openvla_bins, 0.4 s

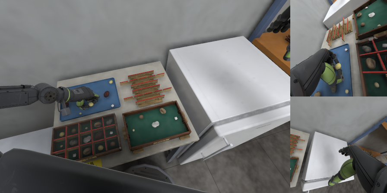R 345 -142 355, 0 56 83, 20 -81 55, 96, tips 15 -12 123, 21 106 124, 4 106 125, -13 107 122, -28 104 102. L -268 43 703, 3 53 85, -76 56 -33, 10, tips 17 -28 106, 18 -63 108, 6 -44 72, -10 -40 65, -21 -39 58. Base. Head 12 56. Camera 659, 0 -56 -83

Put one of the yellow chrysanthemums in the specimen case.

128 128 128 128 128 128 255 128 128 128 128 128 128 128 128 128 128 128 128 128 128 128 191 138 107 127 131 134 24 128 128 128 128 128 128 128 128 128 128 128 128 128 128 128 128 128 128 128 128
